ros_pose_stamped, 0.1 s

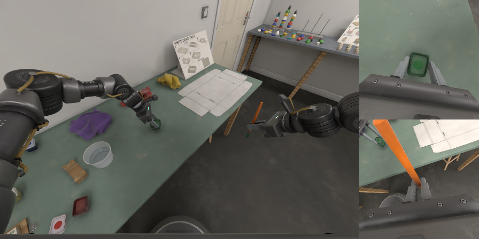R 490 -303 199, 52 43 -74, 64 -77 0, 10. L 631 135 64, 8 -41 -91, -98 -20 0, 50. Base. Head 0 48. Camera 129 0 641, 67 0 -74, 0 -100 0
right_pose: {position: {x: 0.4901, y: -0.3027, z: 0.1995}, orientation: {x: -0.877, y: -0.319, z: -0.338, w: 0.122}}
right_gripper: {position: 0.0103}
left_pose: {position: {x: 0.6310, y: 0.1348, z: 0.0635}, orientation: {x: 0.757, y: -0.617, z: 0.167, w: 0.137}}
left_gripper: {position: 0.0498}
base: {forward: 0.0000, left: 0.0000, turn_left: 0.000}
head: {pan: 0.000, tilt: 0.839}

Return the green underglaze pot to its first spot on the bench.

right_pose: {position: {x: 0.4900, y: -0.3028, z: 0.1995}, orientation: {x: -0.877, y: -0.319, z: -0.338, w: 0.122}}
right_gripper: {position: 0.0002}
left_pose: {position: {x: 0.6310, y: 0.1348, z: 0.0637}, orientation: {x: 0.756, y: -0.617, z: 0.168, w: 0.137}}
left_gripper: {position: 0.0403}
